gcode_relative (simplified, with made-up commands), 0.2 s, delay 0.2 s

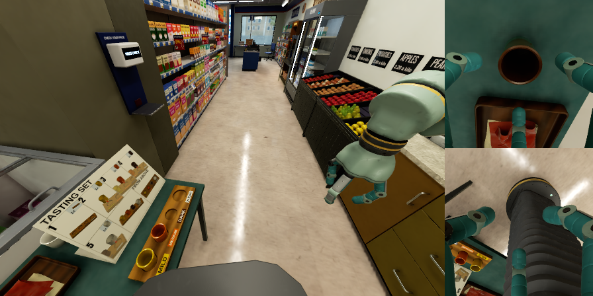R 311 -328 434, 0 0 -100, -100 9 0, 60, tips 0 -38 147, 33 19 147, -33 19 146. L -147 758 109, -1 2 -100, -38 92 3, 87, tips 0 52 147, 45 -26 147, -44 -26 147. Base. Head -5 38. Camera 107 -6 760, 78 -7 -62, -9 -100 0

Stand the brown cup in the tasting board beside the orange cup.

T1 G91 G1 X0.0 Y0.0 Z0.0 A0.0 B0.0 C0.0 S59.8
T2 G91 G1 X2.4 Y1.8 Z-13.4 A0.0 B0.0 C0.0 S78.5
T2 M100 (thumb) 0.0 -5.4 -0.1
T2 M100 (index) -5.0 3.7 0.0
T2 M100 (middle) 4.4 1.9 0.2
